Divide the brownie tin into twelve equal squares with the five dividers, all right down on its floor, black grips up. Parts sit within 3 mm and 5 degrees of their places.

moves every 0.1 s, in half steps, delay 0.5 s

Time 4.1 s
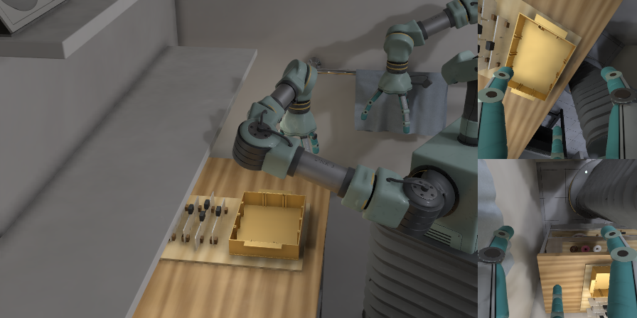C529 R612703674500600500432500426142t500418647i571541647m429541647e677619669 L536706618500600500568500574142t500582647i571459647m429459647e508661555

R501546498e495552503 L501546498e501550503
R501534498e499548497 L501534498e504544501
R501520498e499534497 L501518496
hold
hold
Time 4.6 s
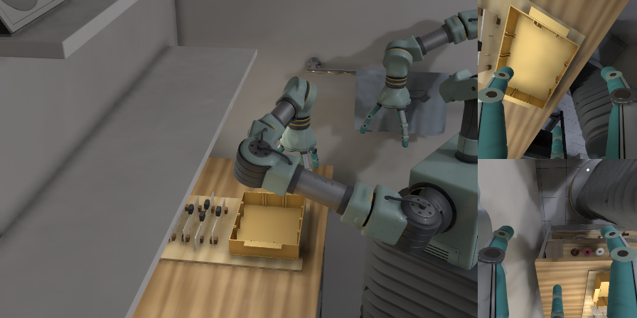C529 R612716674500600500432500426142t500418647i571541647m429541647e677632669 L537719618500600500568500574142t500582647i571459647m429459647e508674555

R501498496
hold
hold
L483500495497508503500t500497500i498501500m502501500
L463500492493520508500t500489500i490506500m510506500
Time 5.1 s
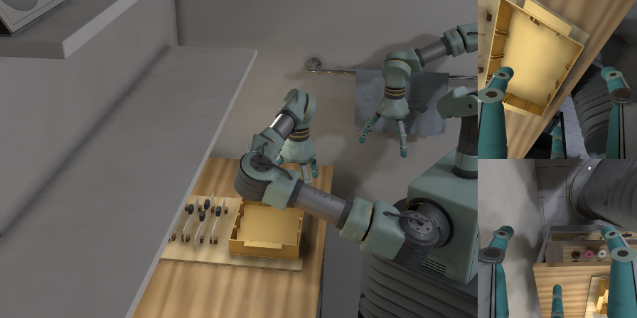C529 R612722674500600500432500426142t500418647i571541647m429541647e678639668 L536724618500600500568500574142t500582647i571459647m429459647e508680555

L437502486487536515500t500488500i490506500m510506500
L423502484483552522500t500490500i490505500m510505500
L418502482481562527500t500493500i491505500m509505500
L418502482483568534500t500494500i490506500m510506500
L420502481484572537500t500495500i491506500m509506500
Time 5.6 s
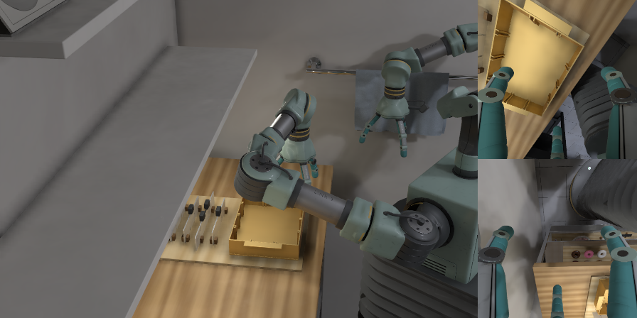C529 R612722674500600500432500426142t500418647i571541647m429541647e678638668 L536724618500600500568500573142t500581647i571459647m429459647e508679555

L421502479488572538500t500494500i491506500m509506500
L414504479492572537500t500493500i490506500m510506500
L406510478497568537500t500492500i490505500m510505500
L388518483500556532500t500492500i490506500m510505500
L373526491501540523500t500492500i490506500m510506500
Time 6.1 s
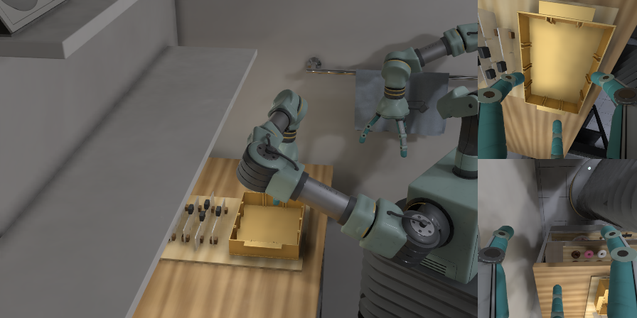C529 R612722674500600500432500426142t500418647i571541647m429541647e678638668 L520725615482598492588520542112t500565647i555468647m445468647e511671553

L367536502501522515500t500492500i490506500m510506500
L375546510t500491500i489506500m511506500
L406548512t500489500i494503500m506504500
L440544510500500500500t500488500i495503500m505503500
L473528504t500487500i496502500m504502500
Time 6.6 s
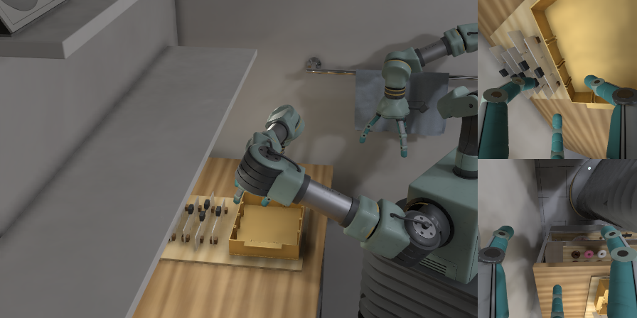C529 R612722674500600500432500426142t500418647i571541647m429541647e678638668 L499727612454588504588547494083t500555647i540477647m460477647e510669542

Lt500496499i494503498m506503498
Lt500486495i480512491m520511491
Lt500495499i495503499m505503499
Lt500487496i488507495m512507495
Lt500503502i510494504m490494504
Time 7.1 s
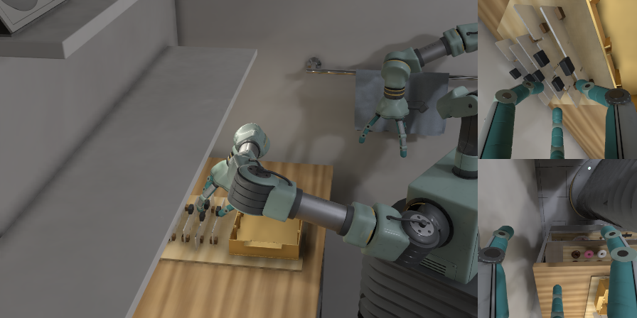C529 R611722674500600500432500426142t500418647i571541647m429541647e678638668 L474737614449586509584552485052t500538647i528484647m472484647e505680539

Lt500504502
Lm489494504
hold
hold
hold
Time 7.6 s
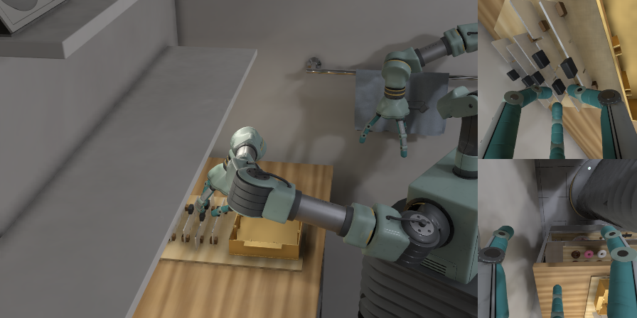C529 R612722674500600500432500426142t500418647i571541647m429541647e678638668 L473738614449586509584552485025t500525644i516491643m484491643e505680539

L503496499
L503494499
hold
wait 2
Lt500491500m501500500
Lt500484500
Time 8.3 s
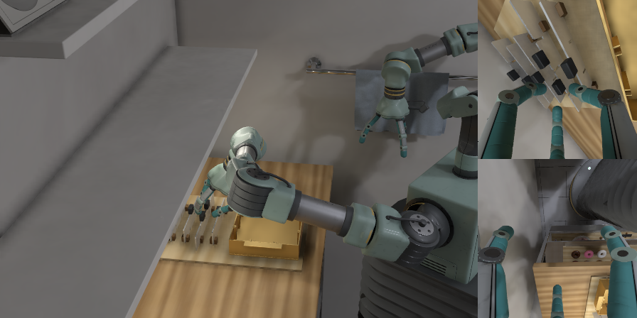C529 R612722674500600500432500426142t500418647i571541647m429541647e678638668 L473738614449586509584552485042t500529646i525486646m475486647e505680539

Lt500486500
hold
hold
hold
hold
hold
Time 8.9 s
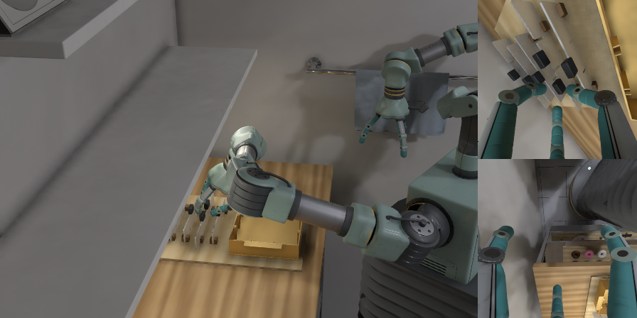C529 R612722674500600500432500426142t500418647i571541647m429541647e678638668 L474738614449586509584552485034t500518647i525486646m476486647e505680539

hold
L501514498499500491500
L498530499499500483500
L498538499499500483500
L498532499499500489500e491532508
L501518498
hold
L503500499
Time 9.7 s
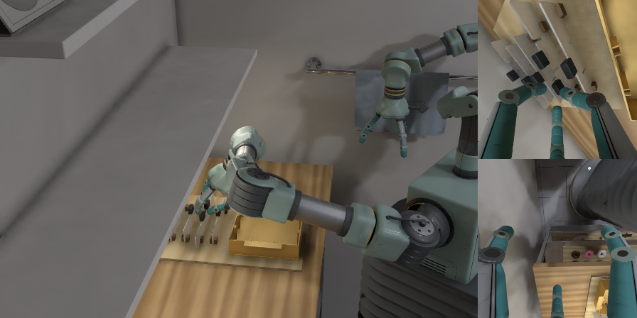C529 R612722674500600500432500426142t500418647i571541647m429541647e678638668 L474739614451587508586550485031t500513646i525486646m476486647e505680539

hold
hold
Li491505500m509505500
Li491505502m509506502
Li491505501m509506501
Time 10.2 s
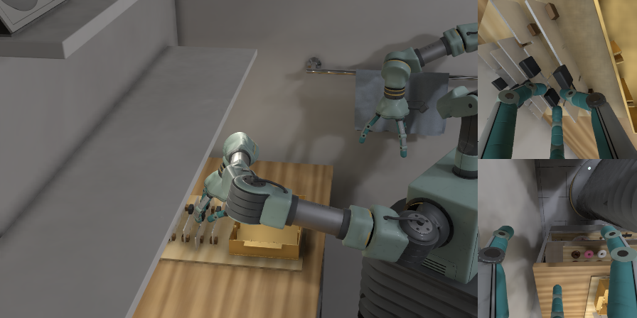C529 R612722674500600500432500426142t500418647i571541647m429541647e678638668 L473745614457590508589544485031t500513646i525486646m476486647e504685540

Li491505501m509506501
Li490505500m510505500
Li489504500m511504500
Li487503498m515504497
Li485503497
hold
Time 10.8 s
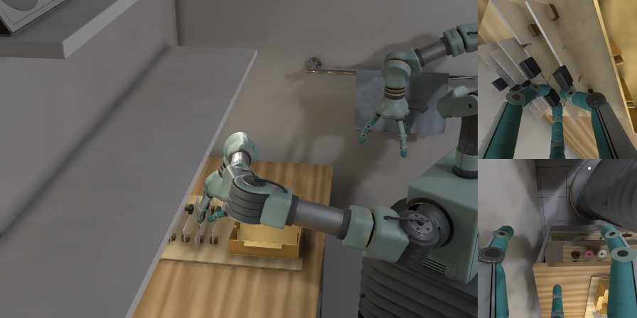C529 R612722674500600500432500426142t500418647i571541647m429541647e678638669 L473745615457590508588544485023t500513646i520489649m481490649e504685540

hold
L501490496503500499500
L501474496506500502500
L508460496506500513500
L514450494507502523500
L521434494505500523500
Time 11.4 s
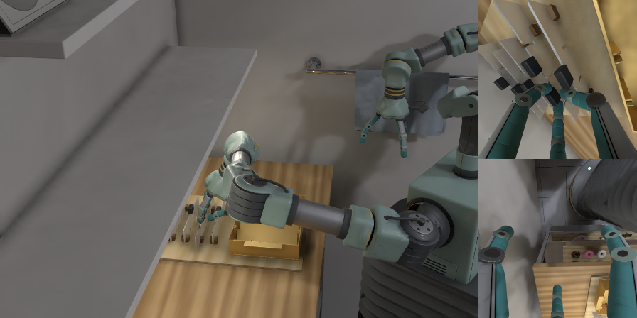C529 R612722674500600500432500426142t500418647i571541647m429541647e678638669 L473744615456590508588544485020t500513646i518491653m481492653e504685540

L527420494503500516500
L549422492499500502500
L576438486497500491500
L607460482496500480500
L627476478495500475500
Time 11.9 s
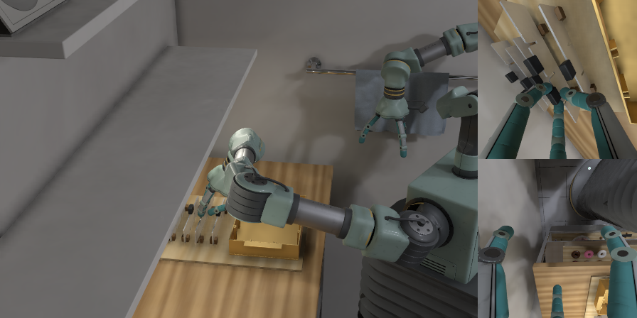C529 R612722674500600500432500426142t500418647i571541647m429541647e678638668 L475737614448585512584553486020t500513646i519492653m482492652e505681537

L633492477496500480500
L625502477
L596514482
L563522487
L532520493
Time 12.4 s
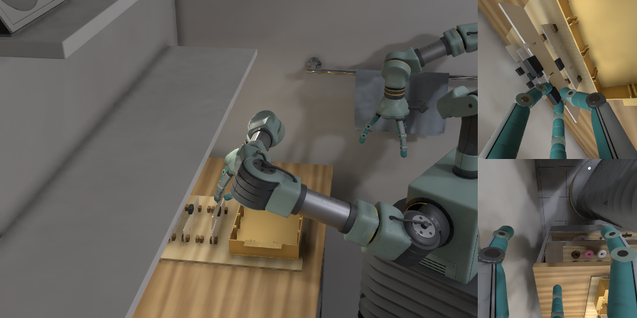C529 R612722674500600500432500426142t500418647i571541647m429541647e678638669 L489725612452587511586549486020t500513646i519492653m482493652e508672535

hold
hold
hold
hold
hold
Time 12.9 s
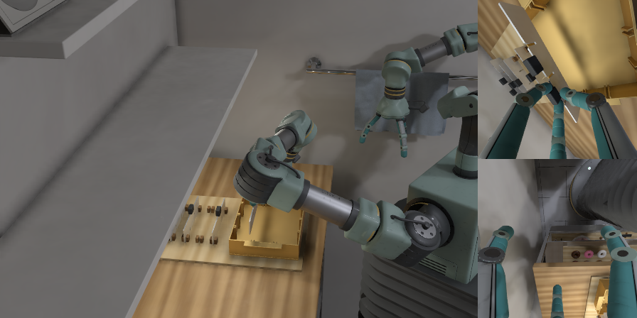C529 R612722674500600500432500426142t500418647i571541647m429541647e678638669 L511728608458590510589543485020t500513646i519492653m482493652e509670537

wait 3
L503506499503502497500
L503512499506502496500
hold
hold
L503498499
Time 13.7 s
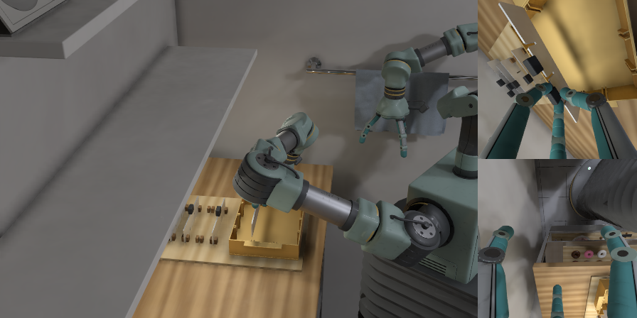C529 R612722674500600500432500426142t500418647i571541647m429541647e678638669 L511728608458590510589543485020t500513646i519492653m482493652e509670537

L503498499
hold
hold
hold
hold
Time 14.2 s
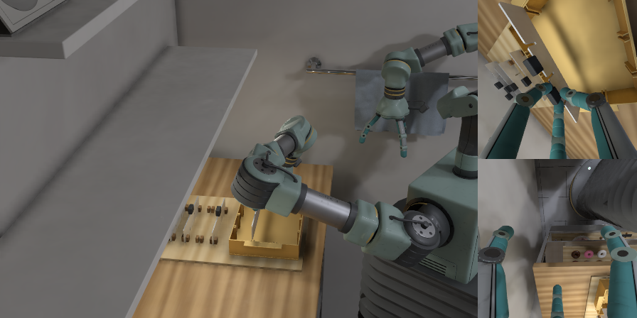C529 R612722674500600500432500426142t500418647i571541647m429541647e678638669 L511730608460591512590541485020t500513646i519492653m482493652e508672536

hold
L503498499501502498500
L503500499
L501504498
L501512498500500500500
L501522498
L503534499
L503542499
L503546499
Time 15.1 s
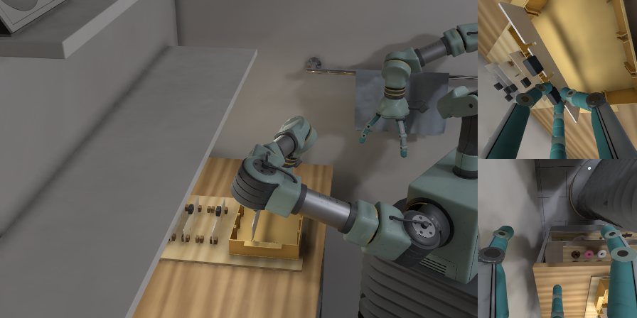C529 R612722674500600500432500426142t500418647i571541647m429541647e678638669 L511731608461591512590541485020t500513646i519492653m482493652e508672536

L501540498
L501528498
L503514497
hold
hold
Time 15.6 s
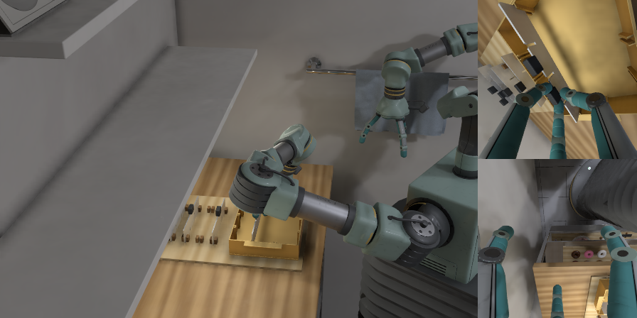C529 R612722674500600500432500426142t500418647i571541647m429541647e678638669 L511737608461591512590541485020t500513646i519492653m482493652e506675537

L501498498
hold
hold
hold
Li503497499m496497499
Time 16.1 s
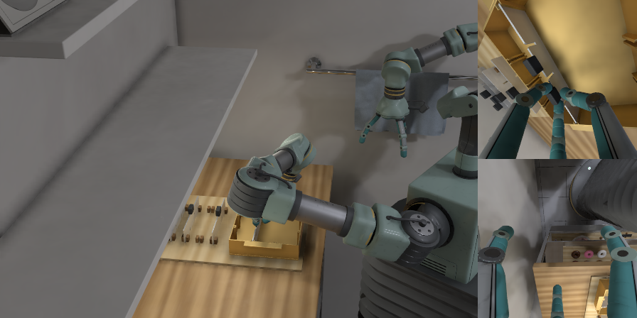C529 R612722674500600500432500426142t500418647i571541647m429541647e678638669 L511743608461591512590541485020t500513646i519492653m482493652e505679538

Li508493499m492493499
Li508492499m492492499
Li507493498m492493498
L503498499i502498497m498498497
Li499501497m501501497
Li498502497m502501497
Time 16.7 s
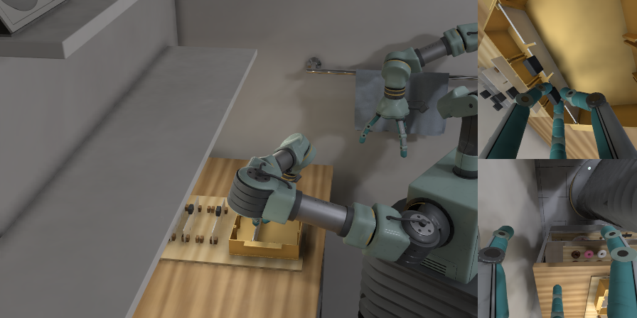C529 R612722674500600500432500426142t500418647i571541647m429541647e678638669 L511743608461591512590541485022t500513646i520491653m480492652e505679538

hold
hold
Li500500499
hold
hold
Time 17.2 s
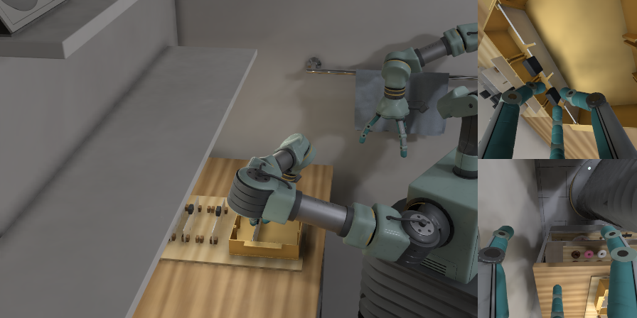C529 R612722674500600500432500426142t500418647i571541647m429541647e678638669 L511743608461591512590541485032t500513646i525485649m475486648e505679538

hold
hold
hold
hold
L501478498
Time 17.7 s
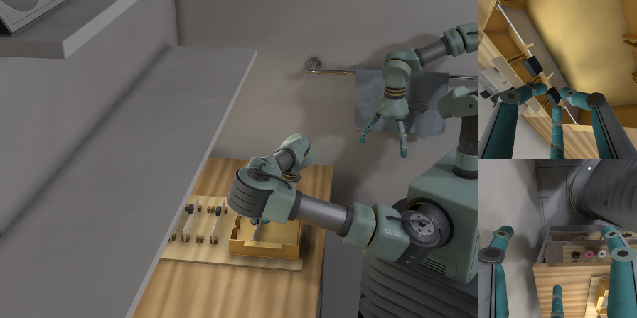C529 R612722674500600500432500426142t500418647i571541647m429541647e678638669 L511743608461591512590541485031t500514647i524486647m476486647e505679538

L496460499
L478450503499500502500
L454456506
L414470512498500506500
L383484517499498510500
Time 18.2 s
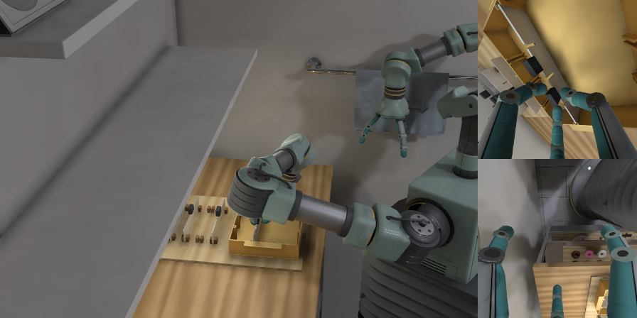C529 R612722674500600500432500426142t500418647i571541647m429541647e678638669 L511743608461591512590541485031t500514647i524486647m476486647e505679538

L361494521501498517500
L354496523501498523500e492524512
L352498522502500532500
L354496523504500539500
L354498525504498539500
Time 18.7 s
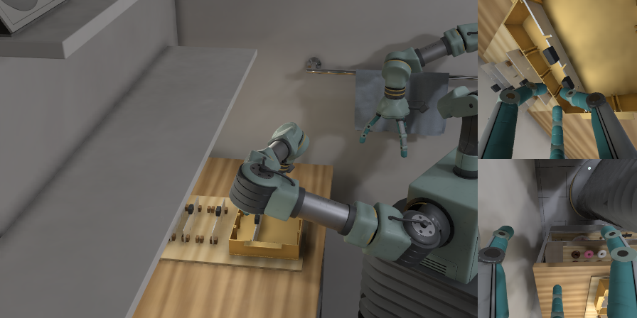C529 R612722674500600500432500426142t500418647i571541647m429541647e678638669 L504735609460591512590541484031t500514647i524486647m476486647e506675536

L356498523502498532500
L367506523499498516500
L387514518497500501500
L424518514497500489500
L462518507497500482500
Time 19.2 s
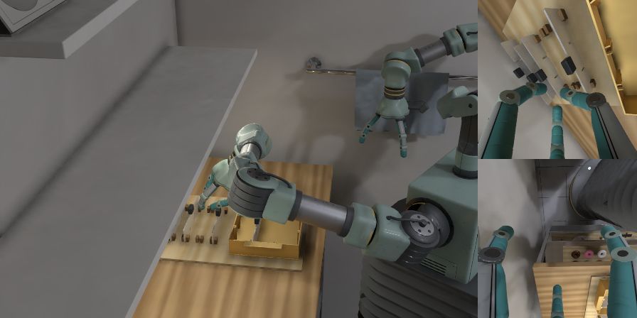C529 R612722674500600500432500426142t500418647i571541647m429541647e678638669 L473734615445582512581557486031t500514647i524486647m476486647e505679537

L489510503499502485500
hold
hold
hold
hold
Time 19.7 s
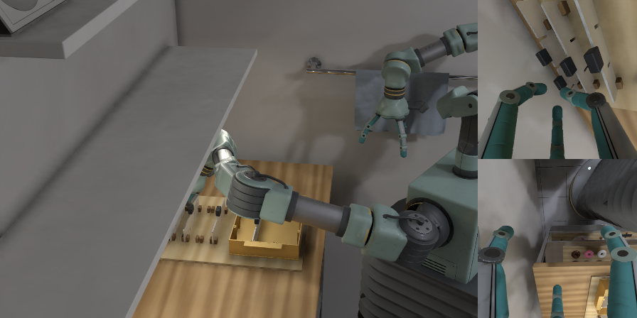C529 R611722674500600500432500426142t500418647i571541647m429541647e678638668 L445736619437577510576564487031t500514647i524486647m476486647e504686546

L503514499499500491500
L503530499497500482500
L503538499498500480500
L500534500
L501520498
hold
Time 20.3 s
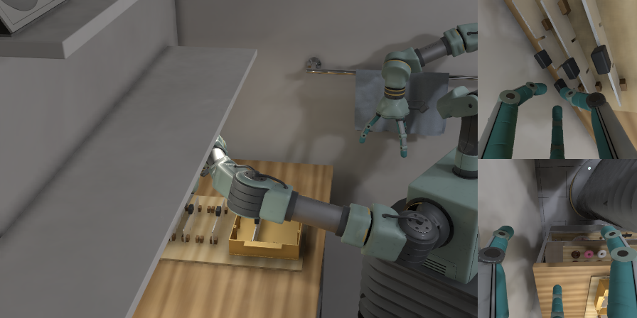C529 R612722674500600500432500426142t500418647i571541647m429541647e678638668 L444738620442581510580559485031t500514647i524486647m476486647e504687548

hold
hold
L503496499
Li491505500m508505500
Li491505502m509505502
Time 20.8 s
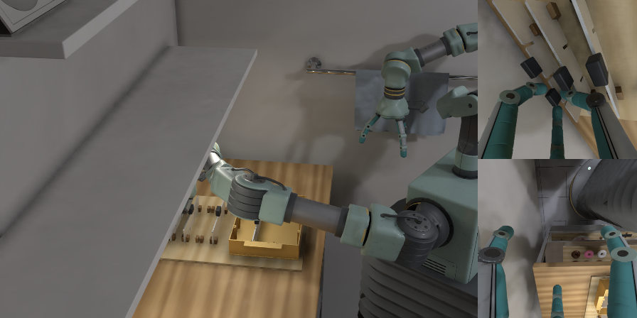C529 R611722674500600500432500426142t500418647i571541647m429541647e678638668 L444745620450586509585550485031t500514647i524486647m476486647e504691551

Li491505501m509505501
Li490505501m510505501
Li489505500m510505500
Li488504499m512504499
Li485505496m515505497
hold
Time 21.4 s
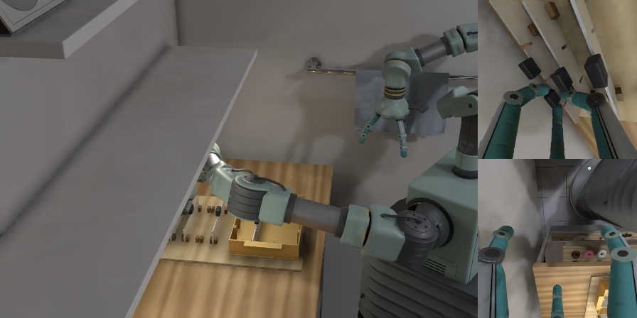C529 R612722674500600500432500426142t500418647i571541647m429541647e678638668 L444745620450586509585551485023t500514647i519489649m480489649e504690551

hold
hold
L503490497503500499500
L506476496506500502500
L513468494507500517500
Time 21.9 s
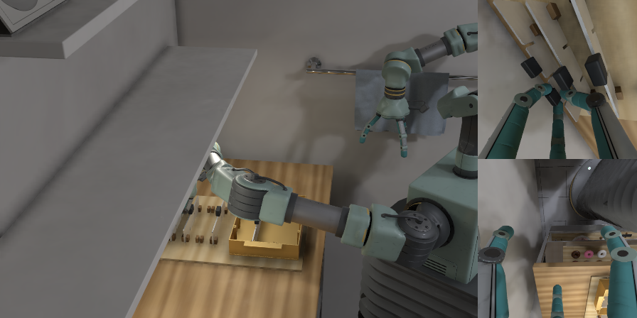C529 R612722674500600500432500426142t500418647i571541647m429541647e678638669 L444744620450586509585551485020t500514647i518492652m481491653e504690551

L521460492508500534500
L534446492511500545500
L544430493510500547500
L564428489507500536500
L588440486503500518500
L615458480500500494500
L635470478495500475500e512462487
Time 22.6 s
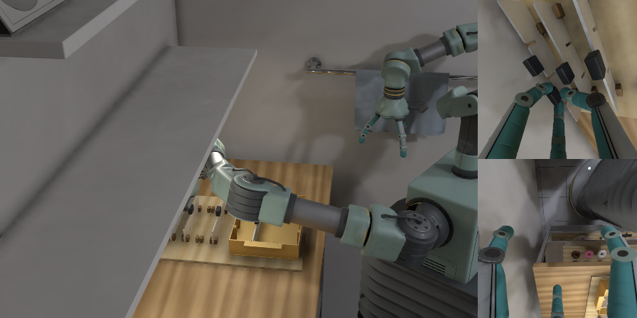C529 R611722674500600500432500426142t500418647i571541647m429541647e678638668 L445740619443581512580558487020t500513647i518494652m481493653e504688546

L645480475493500458500e513464492
L648482476491498449500e511470497
L650486477491498455500
L652490477493500468500
L653494475
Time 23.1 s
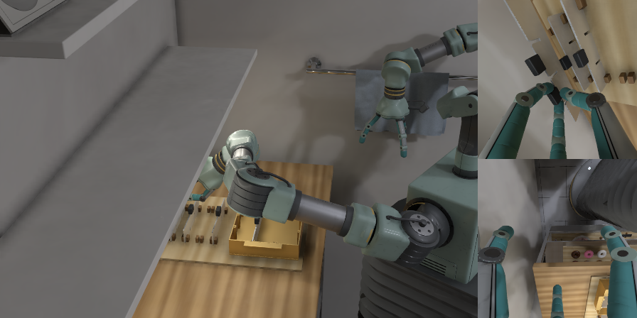C529 R612722674500600500432500426142t500418647i571541647m429541647e678638668 L459727617427567516566575490019t500513647i518495652m481493653e505678538

L653496475499500491500
L651498475
L639504477
L607514482
L571524489
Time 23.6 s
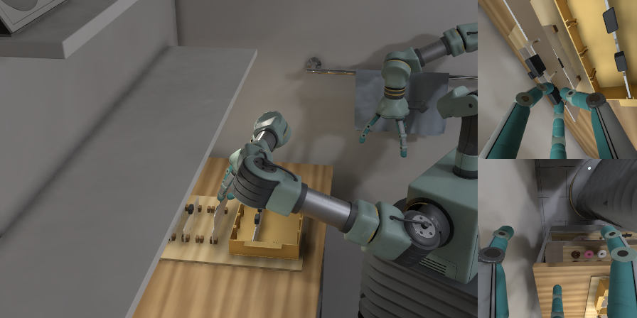C529 R612722674500600500432500426142t500418647i571541647m429541647e678638669 L491725611449585511584552487019t500513647i518495652m481493653e508671536

L536522493
hold
hold
hold
hold
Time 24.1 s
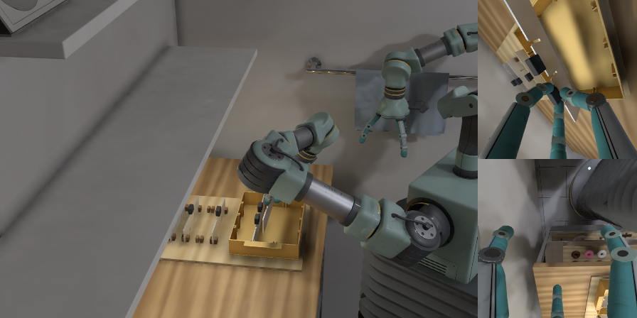C529 R612722674500600500432500426142t500418647i571541647m429541647e678638669 L521725606451587511586550487019t500513647i518495652m481493653e512665542

hold
hold
hold
hold
L503504499502494501500
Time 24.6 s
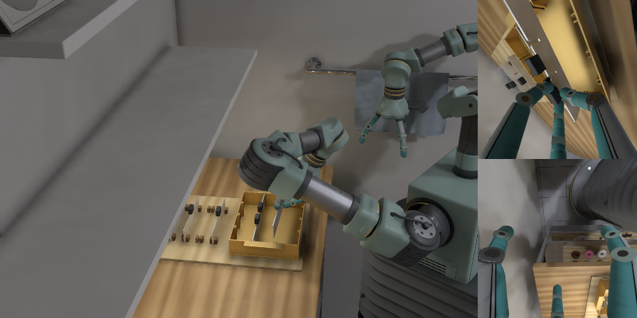C529 R612722674500600500432500426142t500418647i571541647m429541647e678638669 L526729605452587511586549487019t500513647i518495652m481493653e512666545

L503512499501490503500
L503512499501490503500
hold
hold
hold
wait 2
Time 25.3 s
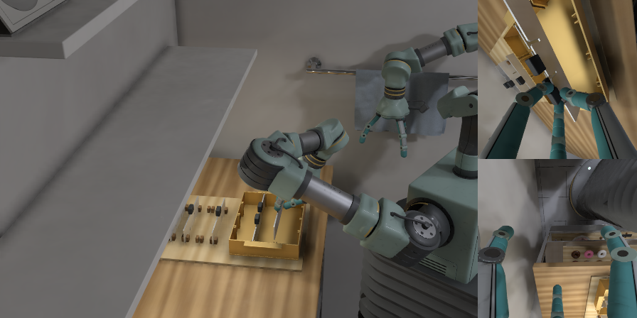C529 R612722674500600500432500426142t500418647i571541647m429541647e678638669 L526730606451587509586550490019t500513647i518495652m481493653e512666546

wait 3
L503504499
L503512499
L501524498
L501536498
L501544498
L503548497
L503540497
